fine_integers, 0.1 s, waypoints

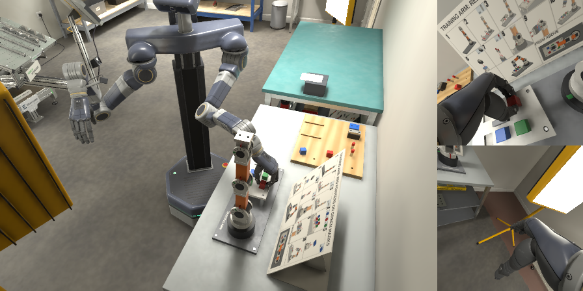R 348 -438 258, 0 0 -100, 100 0 0, 96, tips 15 -12 123, 21 106 124, 4 106 125, -13 107 122, -28 104 102. L 626 206 98, 5 -12 -99, -47 -88 8, 18, tips 16 -28 124, 24 -60 126, 6 -61 125, -10 -43 56, -22 -41 51. Base. Camera 1328 -74 972, -73 11 -67, 18 98 -3
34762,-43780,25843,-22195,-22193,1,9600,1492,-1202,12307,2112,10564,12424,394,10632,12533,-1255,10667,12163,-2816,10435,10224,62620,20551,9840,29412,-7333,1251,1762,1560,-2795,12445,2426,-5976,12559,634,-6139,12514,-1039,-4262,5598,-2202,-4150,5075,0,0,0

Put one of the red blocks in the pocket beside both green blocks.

34771,-43777,25844,-22205,-22203,1,9600,1492,-1200,12307,2113,10562,12425,393,10631,12533,-1256,10666,12164,-2816,10434,10224,62676,20016,9418,30517,-7637,391,319,1610,-3993,12143,2301,-5316,12347,609,-5721,12292,-968,-4211,5653,-2153,-4156,5103,-13,-13,5
